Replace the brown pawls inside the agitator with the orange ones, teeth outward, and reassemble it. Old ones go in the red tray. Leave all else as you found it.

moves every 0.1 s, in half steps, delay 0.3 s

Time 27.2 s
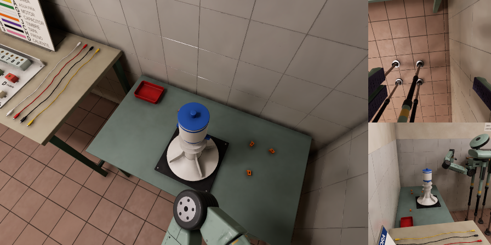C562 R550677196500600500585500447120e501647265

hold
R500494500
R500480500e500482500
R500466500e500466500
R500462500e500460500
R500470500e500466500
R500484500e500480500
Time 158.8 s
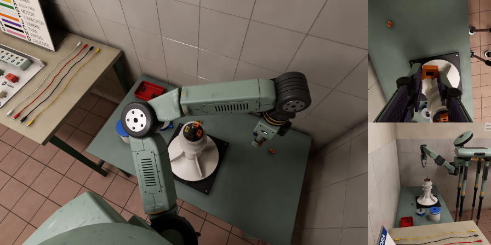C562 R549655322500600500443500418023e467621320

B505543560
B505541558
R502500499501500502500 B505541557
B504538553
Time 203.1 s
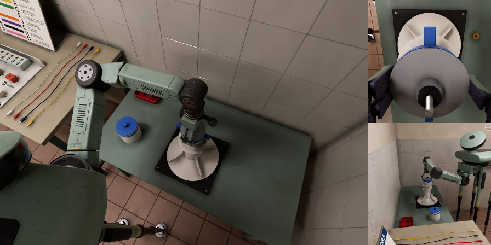C562 R501684340500600500543500590100e416636370

hold
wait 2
R500470500
R501438504
R502422518
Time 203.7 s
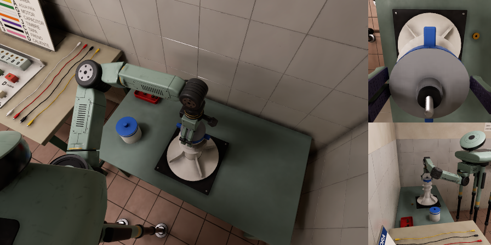C562 R501684340500600500543500590112e416636370

R504426534500500500460
R507442563500500500460
R509468588500500500460
R512496610500500500460
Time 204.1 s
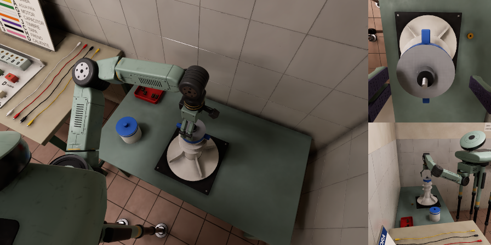C562 R501671343500600500543500590112e417631368

R514520619501500502460
R512546617501500502460
R512568606503500501463
R512588584
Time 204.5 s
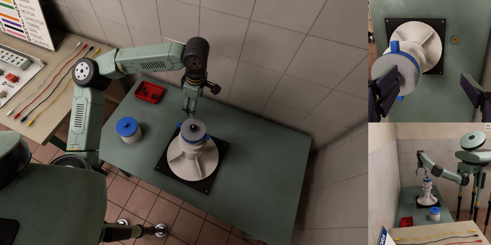C562 R503665363500600499543501590087e417631368

R509604566502500499500
R506616547
R504626534
R503628522
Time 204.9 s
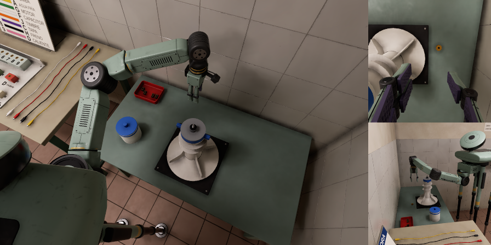C562 R506681384499600499543501590050e419639371

R503628515
R502626511
R500628507
R501622504
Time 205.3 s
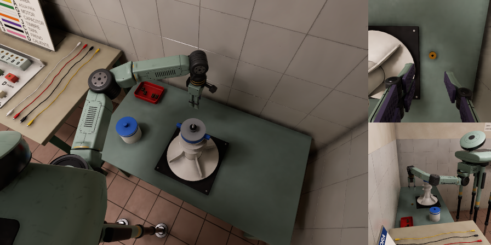C562 R506707391499600499543501590045e418652375

R501610502
R500584500e500548500
R500556500e502536499
R500528500
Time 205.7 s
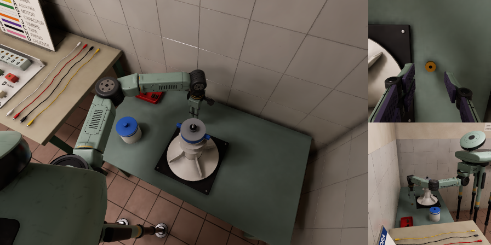C562 R507734392499600499543501590045e418665376

hold
hold
hold
hold
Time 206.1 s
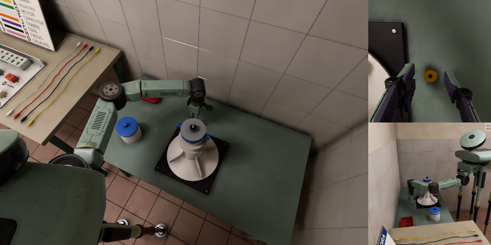C562 R507745392500600500543501590045e419673376

hold
R511516495500488500500
R520532491500476500500
R520540491500474500500
R514538495502480499500
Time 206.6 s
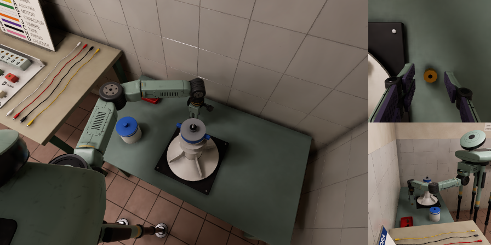C562 R507745392500600500542500591045e419673376

R508536497502488499500
R502534499
R500520500
hold
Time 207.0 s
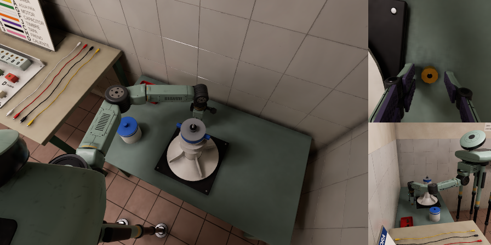C562 R511753391500600500526500597045e423677375

hold
R500500500500500500476
hold
hold
hold
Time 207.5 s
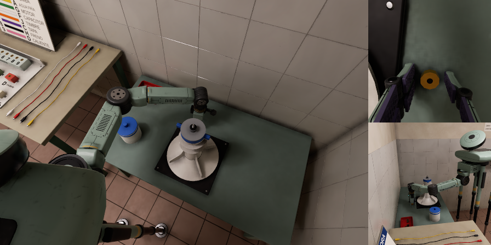C562 R511757391500600500525500597045e423679375

hold
hold
hold
R500500500500500500493
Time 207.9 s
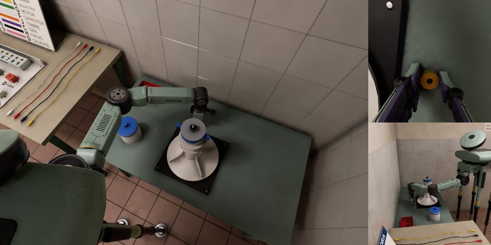C562 R511757391500600500525500597026e423679375

R500500500500500500504
hold
hold
hold
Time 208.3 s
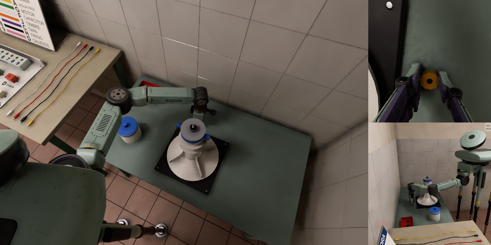C562 R511757391500600500525500597025e423679375

hold
R500470500500498500500
R500438500500492500500
R499408498500468500500
R498388497498440501500
R499376496498420501500
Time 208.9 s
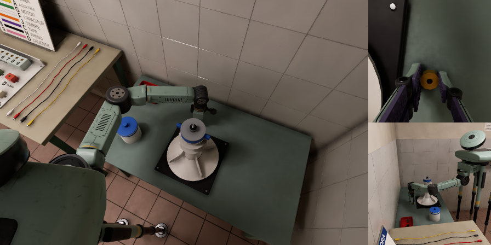C562 R511753391500600500523500597025e423678375

R500372493500408500500
R498374487500404500500
R496376483498404501500
R496376481498404501500
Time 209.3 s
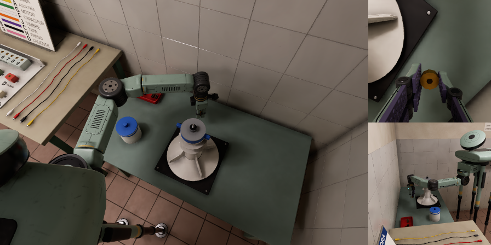C562 R511728390500600500475500597025e421666376

R496378476498404501500
R493376466500402500500e499432484
R491382455500404500500
R488390440498404501500
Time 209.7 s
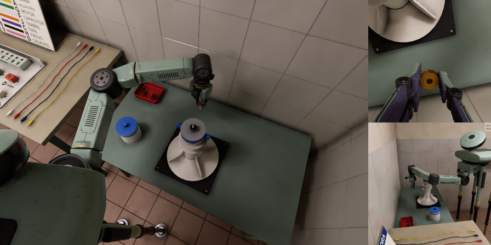C562 R510700386500600500417500556025e421651374

R485404428498404501500
R483428412498408501500
R480448400498410501500e486462483
R477460392498416501500e485470486
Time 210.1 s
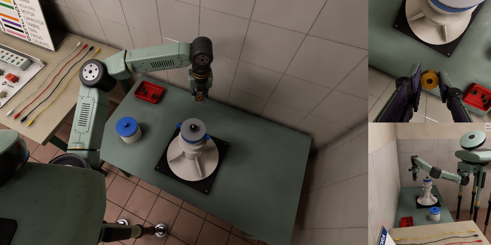C562 R508675375500600500401500487025e420635370

R478470401498428501500e486460480
R483478415497450499500e488462479
R488490436497474499500e498490494
R493508461e506516508
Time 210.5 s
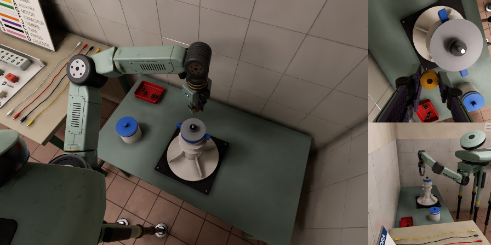C562 R503664353500600501428500430025e417625365

R496518481498498501500e507526514
R499514491e504516509
Re502506503
hold
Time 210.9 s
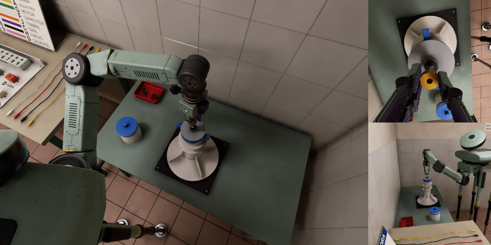C562 R501663341500600500442500418025e415621364

R501500502
hold
hold
R500502500
R501506502502498499500
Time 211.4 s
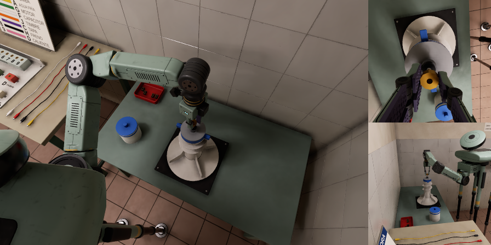C562 R501664340500600500442499418025e416623365

R501508502
R500508500
R500508500
R500508500
R500510500
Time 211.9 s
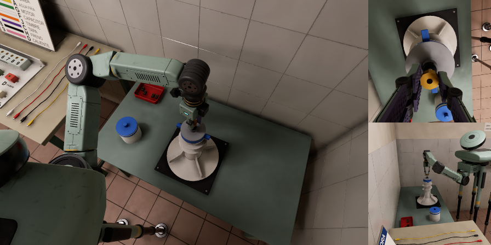C562 R501665341500600500443500418025e416623365

R500510500
R500508500
R500508500
R500506500
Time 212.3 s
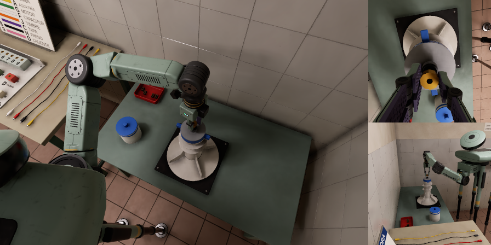C562 R501667340500600500443500418025e416624365

hold
hold
R501500502500546500500
R501500502500594500500e515544521
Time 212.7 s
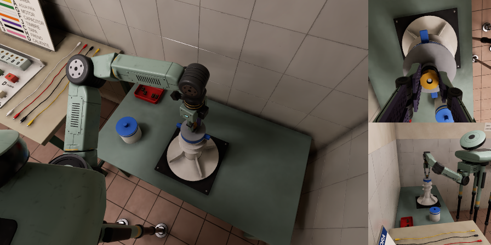C562 R501669340500600500443500418025e416625366

R499502503502610499500
R499502503502608499500
R501502502500612500500e512530511
R501502502500612500500e505518507
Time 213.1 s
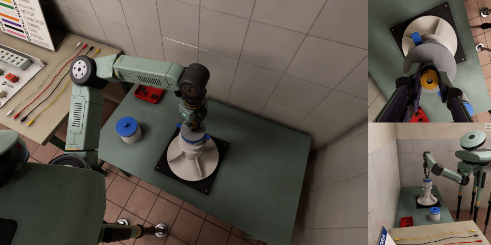C562 R501669340500600500418500442025e417629368

R501502502500612500500e496500501
R501502502500612500500
R501502502500610500500e498504501
R501502502500612500500e497498499
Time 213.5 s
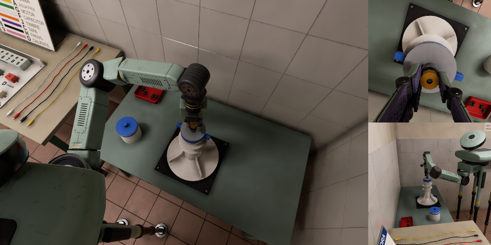C562 R501669340500600500402500520025e420635370

R501502502500612500500e497496499
R501502502500614500500e504506502
R501502502500612500500e501504502
R501502502500610500500e497496499
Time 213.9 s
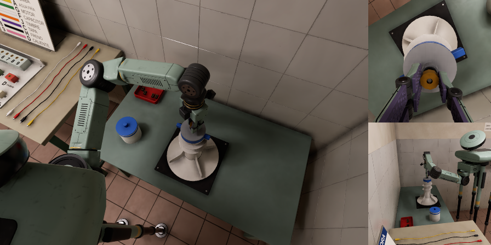C562 R501669340500600500448500586025e420636370

R501502502500610500500e500500500
R501502502500610500500e500502500
R503502501500610500500e501504502
R503502501500610500500e499496498
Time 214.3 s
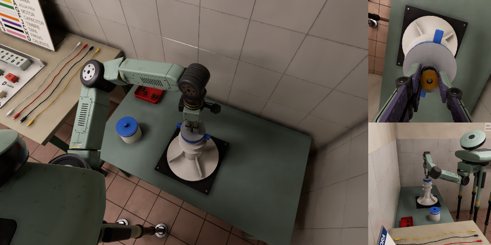C562 R501669340500600500530500595025e420636370

R501502502500610500500e497498499
R500502500500612500500e497496499
R500502500500610500500e501504502
R500502500500612500500e500502500
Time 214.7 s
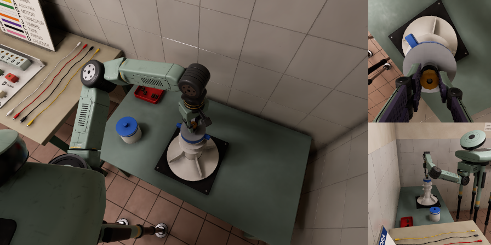C562 R501669340500600500590500543025e420636370

R500502500500612500500e499496498
R500502500500610500500e500500500
R500502500500608500500e500502500
R500502500500608500500e506506501
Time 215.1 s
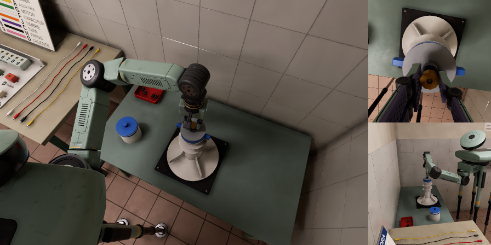C562 R501669340500600500592500461025e420636370

R500502500500610500500
R500502500500604500500e512522507
R500502500500564500500
hold
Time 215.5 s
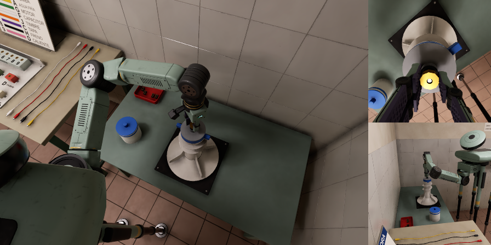C562 R501669340500600500535500406025e420636370

hold
R498502501500500500500
hold
R500502500500498500510
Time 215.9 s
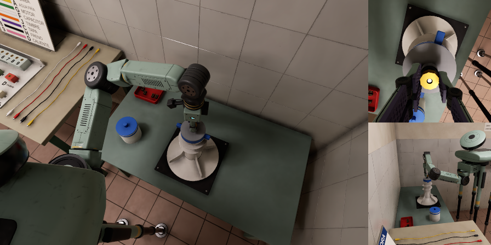C562 R501669340500600500485500401025e422639371

R500502500500494500500
R500500500500484500500
R500498500500448500500e487472492
R500500500500408500500
R500500500500390500500
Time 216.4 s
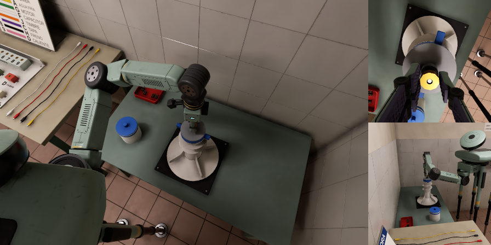C562 R501669340500600500486500401032e422639371

R500500500500388500500
R500498500500388500500e485464486
R500498500500388500500e492480491
R501500502500384500500e498502501
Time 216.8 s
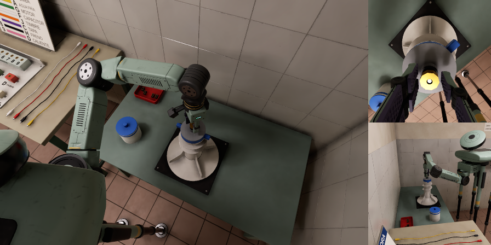C562 R501670340500600500544500410035e419632369

R500502500499386498500e498504501
R500500500499386498500e497500499
R500500500500384500500e500500500
R500500500500388500500e500498500
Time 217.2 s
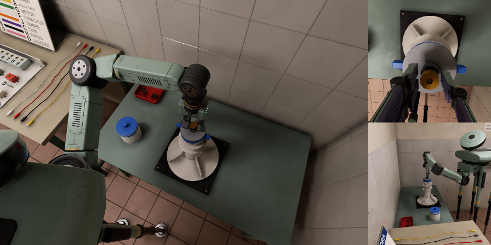C562 R501669341499600500597501474035e417627367

R500500500500388500500e501502502
R500500500500384500500e500500500
R500500500500386500500e499498498
R500500500500386500500e499506503
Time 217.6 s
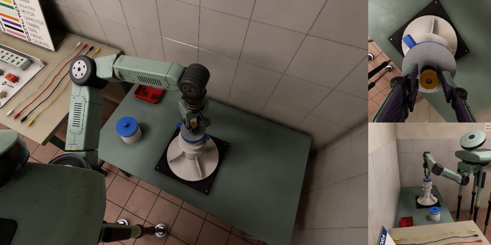C562 R501669340500600500583500556035e417627367

R500500500500384500500e498502501
R500500500500388500500e497498499
R500500500500388500500e499506503
R500500500500386500500e498500501
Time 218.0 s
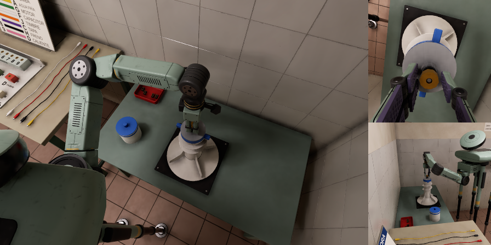C562 R501669340500600500511500599035e417628367

R500500500500386500500e497498499
R500500500500388500500e497498499
R500500500500384500500e497498499
R500500500500386500500e501502502
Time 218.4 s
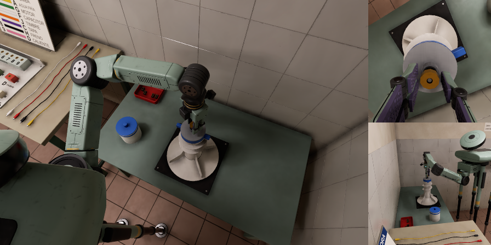C562 R501669341500600500432500573035e417628367

R500500500500388500500e500500500
R500500500500384500500e499498498
R500500500500394500487
R500500500500428500500
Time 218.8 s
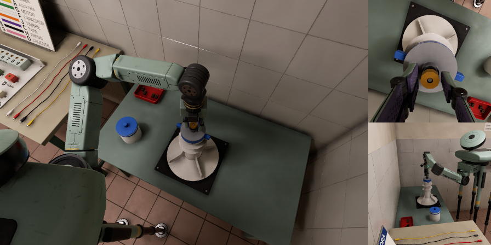C562 R501669341500600500400500497035e417627367

R500500500500476500500
R500500500500542500500e507526514
R501500502500592500500
R503500501500614500495
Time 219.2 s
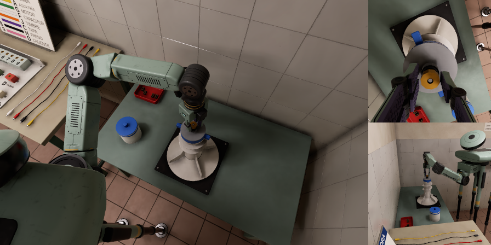C562 R501669341500600501427500431030e415624365

R502500499499620498500
R502500499499618498500
R502500499500618500500e510524508
R500500500500618500500e500500500
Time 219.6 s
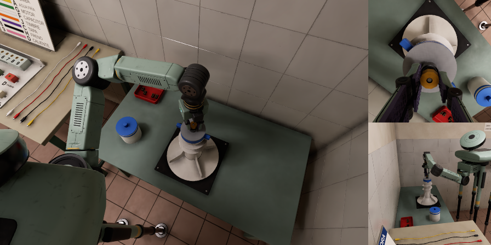C562 R501669341500600500402500478025e418631368

R500500500500618500500e500500500
R500500500500618500500e500498500
R500500500500618500500e498502501
R500500500500616500500e500502500
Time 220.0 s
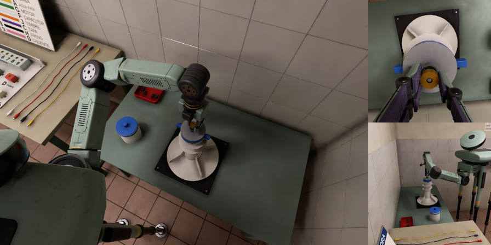C562 R501669341500600500421500562025e420636370

R500500500500618500500e499498498
R498500501500616500500e501504502
R498500501500616500500e500498500
R498500501500616500500e500500500
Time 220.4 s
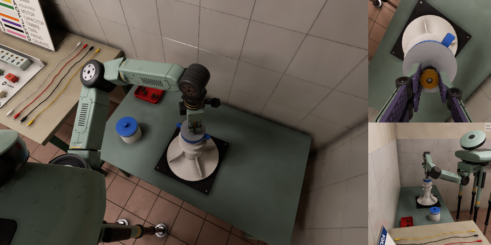C562 R501669340500600500498500600025e420636370

R499500503500620500500e497498499
R499500503500618500500e500500500
R499500503500618500500e501504502
R499500503502616499500e499496498
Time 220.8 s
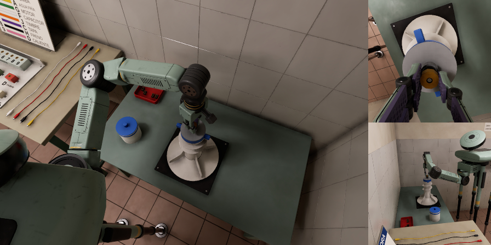C562 R501669340500600500576500565025e420636370

R499500503502618499500e500502500
R499500503500618500500e500500500
R502500503500620500500e500500500
R502500503502620499500e500498500
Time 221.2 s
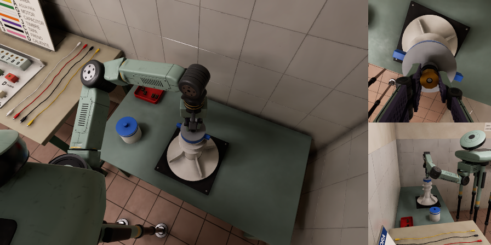C562 R501670340500600500598500482025e420636370

R502500503502616499500
R502500503502618499500e504508502
R501500502502608499500e501506502
R501500502502570499500
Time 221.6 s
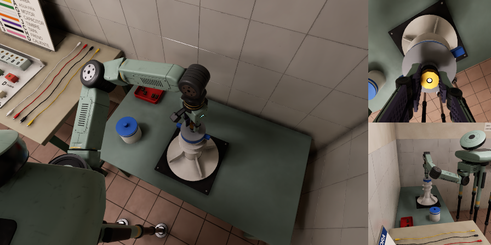C562 R501670340499600500549500413025e420636370

R503500501500524500500
hold
hold
R500500500500500500500
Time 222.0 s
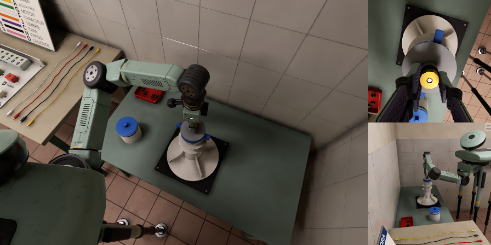C562 R500670340500600500478500402025e421639371

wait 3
R503500501500496500510
R503500501500484500500
R503500501499446498500
R503500501500406500500
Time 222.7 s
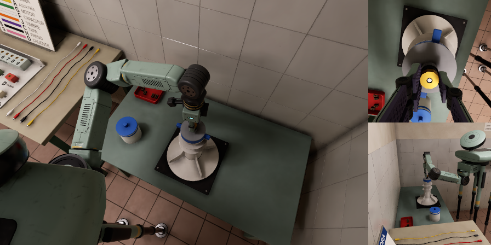C562 R500670340500600500476500403025e422639371

R500500500500390500500
R500500500500388500500
R500500500500386500500
R500500500500386500500e490476490
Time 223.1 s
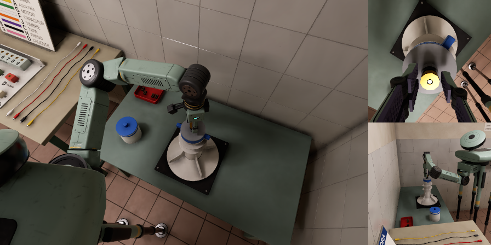C562 R501670340500600500525500403035e420635370

R499500498500386500500e498500501
R500500500500388500500e497498499
R500500500500384500500e498502501
R500500500500384500500e499508503
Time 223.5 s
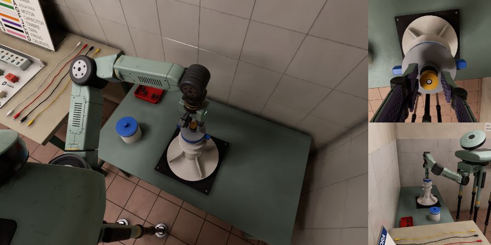C562 R501670340499600500589501455035e417627367

R500500500500386500500e497500499
R500500500500384500500e500500500
R500498500500386500500e497496499
R500500500500388500500e497498499
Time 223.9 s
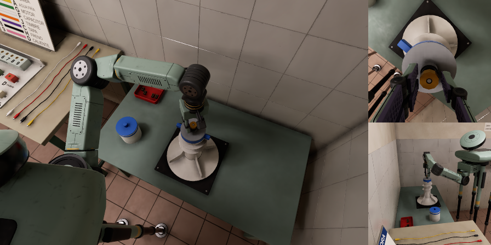C562 R501670340499600500592501539035e417628367

R500500500500384500500e501504502
R500500500500386500500e497498499
R500500500500384500500e500500500
R500500500500386500500e502508503
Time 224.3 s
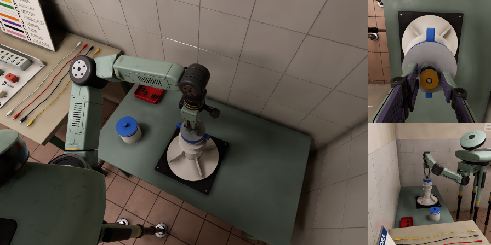C562 R501670340500600500531500595035e417627367

R500500500500386500500e500500500
R500500500500386500500e500500500
R500500500500388500500e498494497
R500500500500386500500e499498498
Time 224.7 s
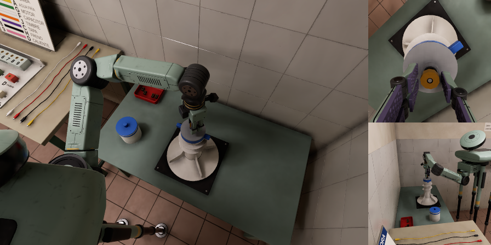C562 R501670340500600500447500585035e417628367

R500500500500386500500e502506503
R500500500500386500500e500498500
R500500500500384500500e500498500
R500500500500392500487e497490495
